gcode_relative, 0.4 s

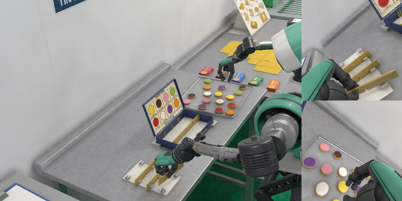R 476 -339 131, 1 0 -100, 99 -10 1, 16, tips 15 31 125, 24 63 125, 6 62 125, -10 40 66, -22 39 59. L 420 354 64, 10 -1 -99, -99 5 -10, 0, tips 14 -38 124, 23 -49 125, 5 -52 125, -10 -40 61, -21 -40 55. Base. Camera -230 1365 1089, 49 -71 -50, -84 -53 -7

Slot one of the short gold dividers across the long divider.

T1 G91 G1 X0.0 Y0.0 Z0.0 A0.0 B0.0 C0.0 S16.9
T2 G91 G1 X21.5 Y-71.8 Z13.7 A0.7 B-0.4 C-15.5 S0.0
T2 M100 (ring) 0.1 -0.4 -3.1
T2 M100 (little) -0.5 -0.3 -2.2
